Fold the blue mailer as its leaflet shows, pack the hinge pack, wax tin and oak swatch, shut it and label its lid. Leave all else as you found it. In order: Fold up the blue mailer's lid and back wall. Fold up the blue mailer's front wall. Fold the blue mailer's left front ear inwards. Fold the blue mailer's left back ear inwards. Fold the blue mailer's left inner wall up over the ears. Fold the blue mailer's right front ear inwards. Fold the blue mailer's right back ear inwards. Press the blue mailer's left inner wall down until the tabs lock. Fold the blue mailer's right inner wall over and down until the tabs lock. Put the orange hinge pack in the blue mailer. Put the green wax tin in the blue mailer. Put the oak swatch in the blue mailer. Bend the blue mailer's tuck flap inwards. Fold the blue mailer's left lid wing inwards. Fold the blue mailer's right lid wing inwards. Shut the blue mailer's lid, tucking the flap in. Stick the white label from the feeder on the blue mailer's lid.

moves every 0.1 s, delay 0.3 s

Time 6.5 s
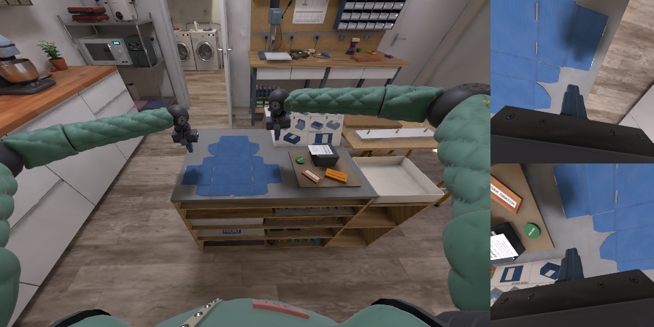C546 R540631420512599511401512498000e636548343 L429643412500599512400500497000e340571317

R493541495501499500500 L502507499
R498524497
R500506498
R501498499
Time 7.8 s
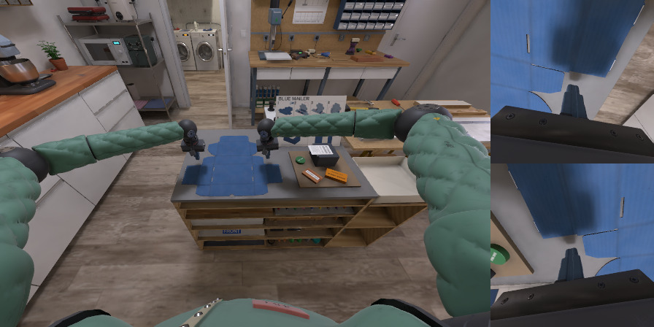C546 R532659418514598514401514499000e627562348 L433659416500599514400500497000e345579320

R500516498 L502515497e508506507
R499515498 L503515498e508508506
R499510498 L502510498e508509505
R499506498 L502506497
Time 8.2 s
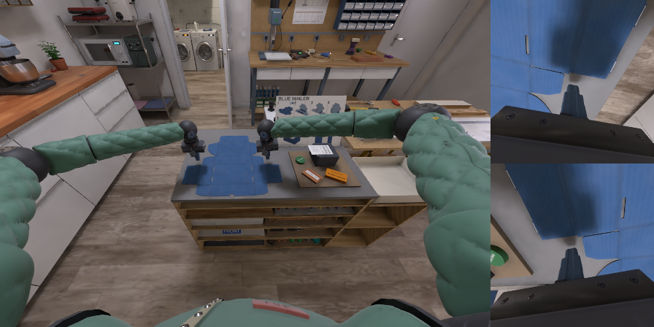C546 R532661418514598514401514499000e627562349 L433661416500599514400500497000e345578321

R498504496 L503504496
R496502494 L505501495
R495500492 L505499493
R491500488500500502500 L499499489
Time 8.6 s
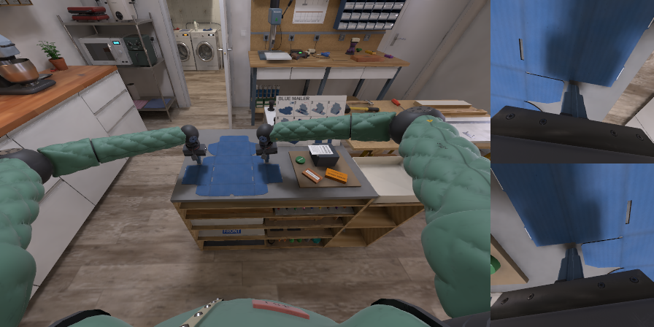C546 R531666418514598514401514499000e625564349 L434666415500599514400500497000e346580321

R487500484500500505500 L489499485
R482500479499499508500 L481499480
R479500476499499509500 L479499476
R478500475500499507500 L478499475
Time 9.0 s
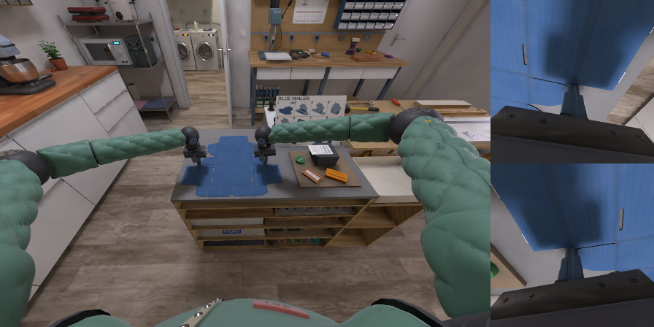C546 R528666414512598514401512499000e625565349 L434666412500599514400500497000e345581320

R479500476500499505500 L479499476
R481500478 L481499479
R486499482 L485498484e491496490
R493495491 L490495492
